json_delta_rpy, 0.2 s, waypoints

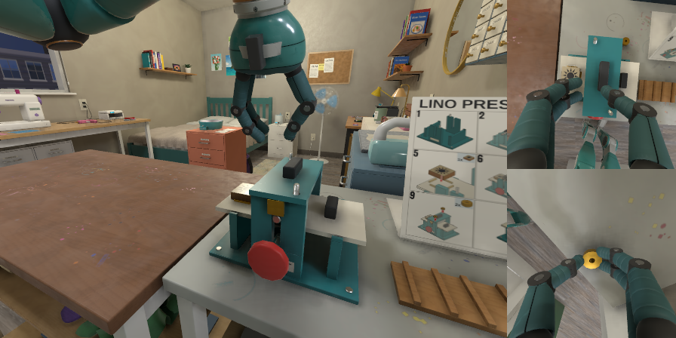R 534 -232 24, 0 -1 -100, 99 -16 0, 18, tips 0 -19 145, 12 15 146, -12 17 147. L 425 280 219, 38 17 -91, 41 -91 0, 26, tips 0 22 146, 12 -21 147, -12 -21 147. Base. Head 46 19. Camera 173 67 267, 66 68 -32, 72 -70 0

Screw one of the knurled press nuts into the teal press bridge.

{"right": {"position": {"x": -0.2, "y": -0.3, "z": 22.9}, "rotation": {"roll": 0.5, "pitch": -0.5, "yaw": 0.5}, "grip": 0.02, "thumb": {"thumb_x": 0.0, "thumb_y": 27.5, "thumb_z": -13.5}, "index": {"index_x": 0.0, "index_y": -22.0, "index_z": -10.0}, "middle": {"middle_x": 0.0, "middle_y": -24.5, "middle_z": -11.5}}, "left": {"position": {"x": 0.0, "y": 0.2, "z": -0.2}, "thumb": {"thumb_x": 0.0, "thumb_y": -0.6, "thumb_z": -0.4}, "index": {"index_x": 0.0, "index_y": -0.1, "index_z": -0.1}, "middle": {"middle_x": 0.0, "middle_y": 0.4, "middle_z": -0.4}}, "base": {"forward": 0.1, "left": 0.1, "turn_left": 0.0}, "head": {"pan": -0.1, "tilt": 0.0}}
